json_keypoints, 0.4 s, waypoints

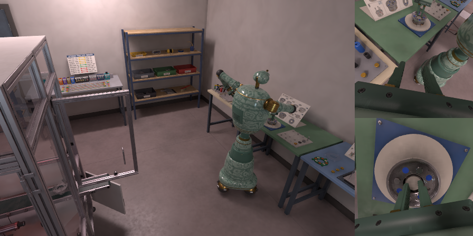R 432 41 922, 0 0 -100, 89 46 0, 19. L 184 463 1079, 38 -66 -65, -86 -51 0, 40. Base. Camera -1528 -1557 2198, 35 80 -49, 92 -40 0
{"right": {"points": [432.8, 40.4, 1042.3, 415.1, 31.7, 922.4, 449.9, 49.6, 922.3]}, "left": {"points": [137.5, 542.3, 1156.1, 157.8, 448.1, 1078.6, 209.5, 478.4, 1078.5]}, "base": [0.0, 0.0, 0.000]}

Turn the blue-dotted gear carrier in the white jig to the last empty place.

{"right": {"points": [432.3, 39.1, 1029.8, 405.0, 25.5, 909.9, 458.5, 53.0, 909.7]}, "left": {"points": [137.6, 542.3, 1155.9, 157.9, 448.1, 1078.4, 209.6, 478.4, 1078.3]}}
